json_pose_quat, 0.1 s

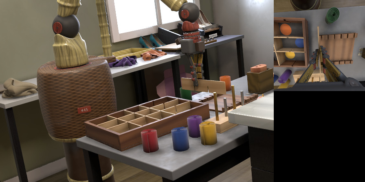R 501 440 118, 0 1 -100, -39 92 0, 3. Camera 2051 -202 498, -95 24 -23, 27 95 -14
{"arm": {"position": [0.501, 0.440, 0.118], "rotation": [0.003, -0.199, 0.980, 0.003], "gripper": 0.003}}

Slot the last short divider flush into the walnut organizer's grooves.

{"arm": {"position": [0.508, 0.384, 0.124], "rotation": [0.003, -0.186, 0.983, -0.002], "gripper": 0.000}}
